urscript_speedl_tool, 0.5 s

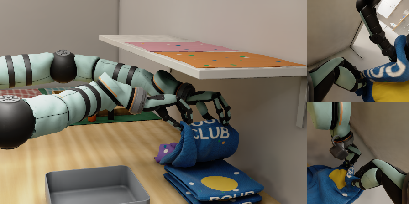R 80 291 1002, 59 81 6, 80 -59 8, 2, tips 11 34 105, 17 47 106, 2 49 105. L 186 291 1040, 57 74 -36, -63 67 40, 3, tips 15 -25 105, 19 -41 105, 3 -40 105. Base. Camera 1232, 1 23 97, 100 -3 0

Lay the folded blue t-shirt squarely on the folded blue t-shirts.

speedl(in_tool([0.000, 0.000, 0.002, 0.00, 0.00, 0.00]), a=5) # right
rq_move(255) # right
set_thumb([0.000, 0.000, 0.000]) # right
set_index([0.000, 0.000, 0.000]) # right
set_middle([0.000, 0.000, 0.000]) # right
speedl(in_tool([-0.001, 0.001, 0.001, 0.00, 0.00, 0.00]), a=5) # left
rq_move(255) # left
set_thumb([0.000, 0.000, 0.000]) # left
set_index([0.000, 0.000, 0.000]) # left
set_middle([0.000, 0.000, 0.000]) # left
set_base([0.000, 0.000, 0.000])
